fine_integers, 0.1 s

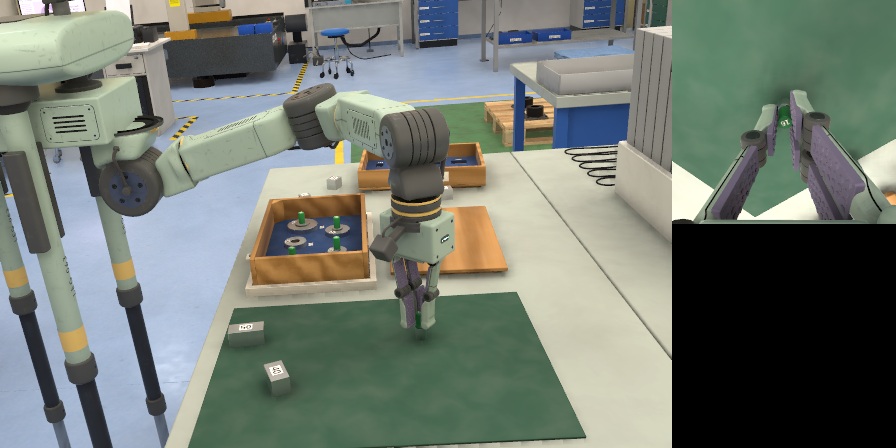R 712 -366 893, 0 0 -100, -76 65 0, 10. Base. Camera 654 -1160 1357, -5 92 -38, 100 3 -8
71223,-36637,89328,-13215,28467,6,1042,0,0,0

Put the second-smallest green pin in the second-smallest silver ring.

71212,-36615,89318,-13234,28471,9,773,10,0,0
